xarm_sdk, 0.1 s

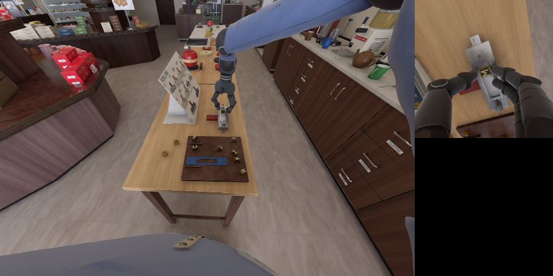R 820 129 877, 1 1 -100, -17 -99 -2, 29, tips 0 -24 176, 15 26 177, -15 30 178. Camera 134 21 1369, 65 19 -74, 28 -96 0
arm.set_servo_cartesian([820.0, 129.5, 877.3, -179.0, -0.6, -9.8])
arm.set_gripper_position(163)
arm.move_thumb(0.0, -24.1, 176.3)
arm.move_index(15.2, 25.6, 177.1)
arm.move_middle(-15.2, 29.8, 177.8)

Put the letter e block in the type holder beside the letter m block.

arm.set_servo_cartesian([817.7, 129.7, 896.1, -179.0, -0.5, -10.8])
arm.set_gripper_position(180)
arm.move_thumb(0.0, -27.8, 176.2)
arm.move_index(15.2, 25.6, 178.1)
arm.move_middle(-15.2, 26.8, 177.8)
